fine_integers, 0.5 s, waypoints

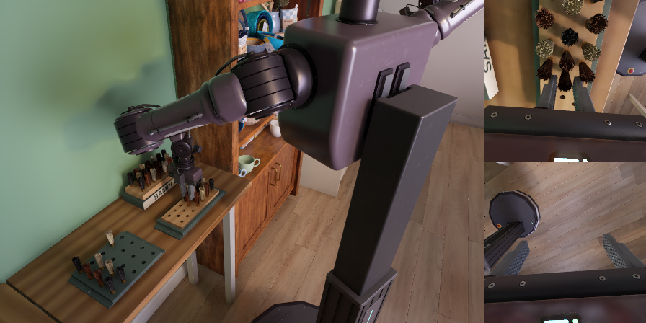R 192 -590 490, 0 0 -100, 0 -100 0, 110. L 473 202 84, 0 0 -100, -92 -39 0, 23. Base. Camera -357 597 839, 65 -51 -56, -61 -79 1
19192,-58978,49046,-31396,3,30,11000,47272,20171,8417,-26123,17373,-28,2286,0,0,0

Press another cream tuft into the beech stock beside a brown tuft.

19224,-58993,49025,-31371,15,-15,11000,47504,23769,13417,-26207,17351,-6,2895,5,2,-1
